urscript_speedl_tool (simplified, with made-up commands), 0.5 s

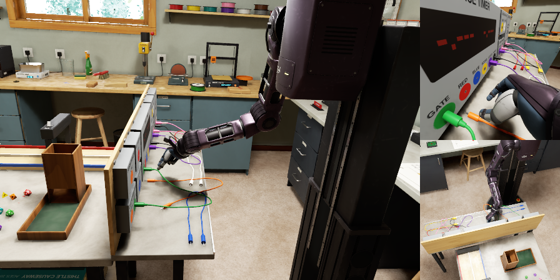R -162 544 1054, -60 80 -11, -12 4 99, 11, tips 13 23 105, 12 56 106, 5 37 62, -9 34 55, -18 33 50. Base. Camera 611, 2 38 93, 100 -6 0

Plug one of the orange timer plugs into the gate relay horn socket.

speedl(in_tool([-0.012, 0.001, 0.052, -0.04, 0.02, 0.04]), a=5)
rq_move(219)
set_thumb([0.000, 0.000, 0.000])
set_index([0.000, 0.000, 0.000])
set_middle([0.000, 0.000, 0.000])
set_ring([0.000, 0.000, 0.000])
set_little([0.000, 0.000, 0.000])
set_base([0.000, 0.000, 0.000])
